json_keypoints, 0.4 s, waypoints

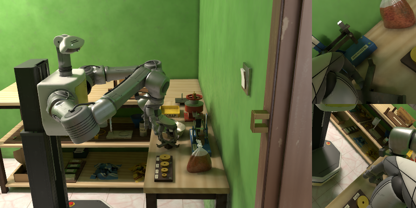R 489 -293 999, 4 -17 -98, -27 95 -17, 104, tips 9 -10 133, 26 112 135, 7 113 135, -11 43 72. L 559 -78 830, 0 0 -100, -99 15 0, 21, tips 14 -24 134, 17 -75 135, 7 -47 78, -11 -43 69. Base. Camera 568 -1561 1556, -4 94 -33, 100 4 -3
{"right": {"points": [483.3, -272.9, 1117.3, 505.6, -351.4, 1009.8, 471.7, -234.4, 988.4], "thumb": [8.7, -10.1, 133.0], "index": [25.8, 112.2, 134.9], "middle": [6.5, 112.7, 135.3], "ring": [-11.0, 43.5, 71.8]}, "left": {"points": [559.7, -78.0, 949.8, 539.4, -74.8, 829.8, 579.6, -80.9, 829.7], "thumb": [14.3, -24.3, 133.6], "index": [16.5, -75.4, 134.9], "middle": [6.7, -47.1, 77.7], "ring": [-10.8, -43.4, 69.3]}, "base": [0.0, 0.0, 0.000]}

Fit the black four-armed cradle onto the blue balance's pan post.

{"right": {"points": [483.3, -273.4, 1117.9, 505.6, -352.0, 1010.4, 471.7, -234.9, 989.0], "thumb": [8.8, -9.9, 133.1], "index": [24.9, 112.2, 134.9], "ring": [-10.7, 43.6, 72.5]}, "left": {"points": [562.6, -75.5, 968.7, 549.6, -73.5, 848.7, 575.1, -77.3, 848.7], "thumb": [16.3, -49.3, 127.6], "index": [19.5, -51.4, 127.9], "middle": [6.8, -47.2, 72.6], "ring": [-10.8, -43.4, 64.8]}, "base": [0.3, 0.4, 0.000]}
